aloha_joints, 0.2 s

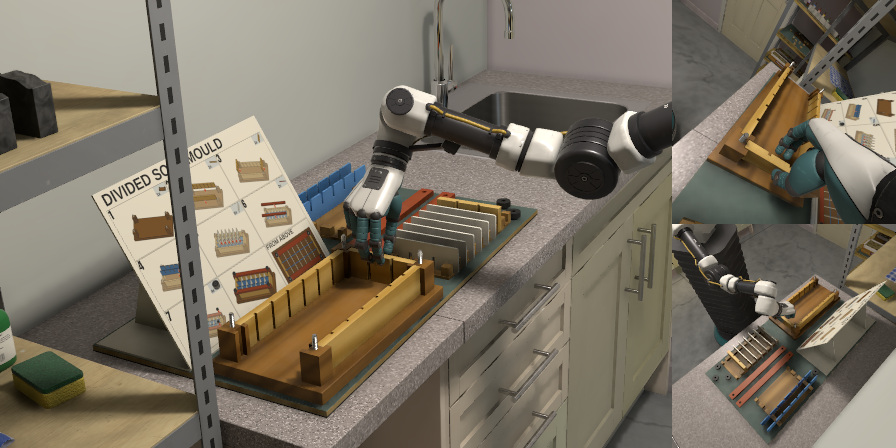R joints 46 28 60 55 -95 -66, 569 -374 88, 0 0 -100, 52 86 0, 21, tips 15 28 124, 24 64 126, 6 64 125, -10 39 62, -22 40 56. Torso joints 451. Base. Camera 520 1212 815, 7 -92 -39, -100 -5 -6
[0.806, 0.480, 1.041, 0.961, -1.654, -1.149, 0.22, 0.015, 0.028, 0.124, 0.024, 0.064, 0.126, 0.006, 0.064, 0.125, -0.010, 0.039, 0.062, -0.022, 0.040, 0.056, 0.451, 0.000, 0.000, 0.000]

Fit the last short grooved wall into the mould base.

[0.759, 0.507, 1.147, 0.973, -1.634, -1.015, 0.21, 0.015, 0.029, 0.124, 0.024, 0.064, 0.125, 0.006, 0.064, 0.125, -0.010, 0.039, 0.063, -0.022, 0.040, 0.058, 0.451, 0.000, 0.000, 0.000]
